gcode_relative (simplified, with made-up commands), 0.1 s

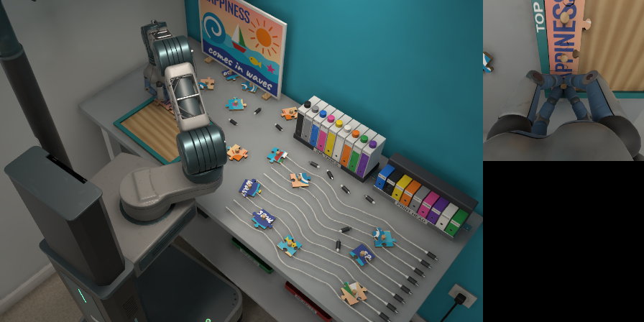R 462 318 33, 0 0 -100, -63 78 0, 13, tips 0 -16 157, 16 0 157, 0 16 157, -16 0 157. Base. Camera -429 -682 1270, 51 37 -77, 60 -80 1

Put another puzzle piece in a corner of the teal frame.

G91 G1 X0.0 Y0.0 Z0.0 A0.0 B0.0 C0.0 S18.2
